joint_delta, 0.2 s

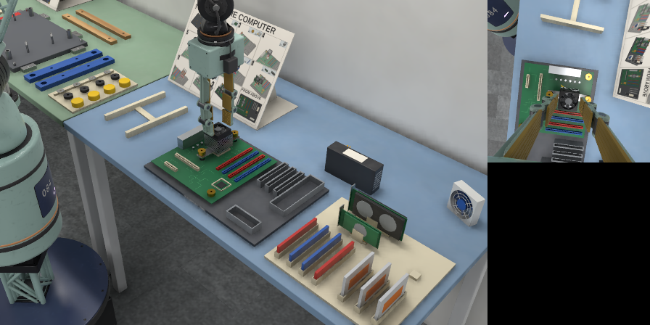R joints -5 25 124 0 31 50, 623 56 899, 0 0 -100, 70 72 0, 58. Torso joints 20. Base. Camera 700 -1223 1744, 0 79 -61, 100 1 1

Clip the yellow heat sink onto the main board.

R501490480500530471500 B500500500
